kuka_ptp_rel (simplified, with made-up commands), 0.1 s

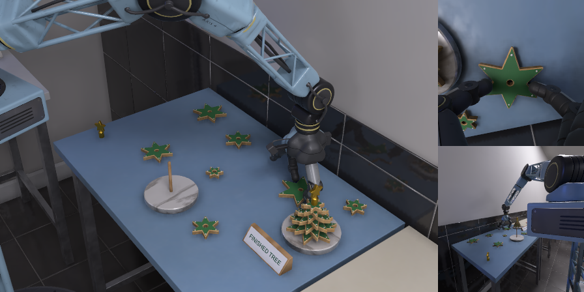R joints 63 66 29 83 -41 42 -74, 599 -539 22, -1 0 -100, 56 83 0, 58, tips 0 -42 165, 30 125 157, 0 39 168, -30 125 157. Torso joints 627. Camera -445 -1141 971, 63 53 -57, 64 -77 -1

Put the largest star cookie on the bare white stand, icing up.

PTP_REL {A1 -0.10, A2 0.41, A3 -0.11, A4 -0.38, A5 -0.03, A6 -0.04, A7 -0.08}
GRIP(58.1)
